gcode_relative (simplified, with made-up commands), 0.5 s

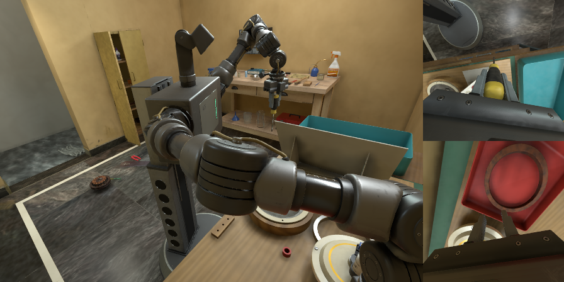R 586 -533 123, 0 0 -100, -95 -31 0, 34. L 380 255 286, -1 0 -100, 71 71 0, 29. Base. Camera 410 -756 634, -31 82 -48, 95 31 -7

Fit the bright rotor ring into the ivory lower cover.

T1 G91 G1 X-62.0 Y119.2 Z8.9 A-0.2 B-0.4 C-24.9 S34.0
T2 G91 G1 X0.0 Y0.0 Z0.0 A0.0 B0.0 C0.0 S0.0
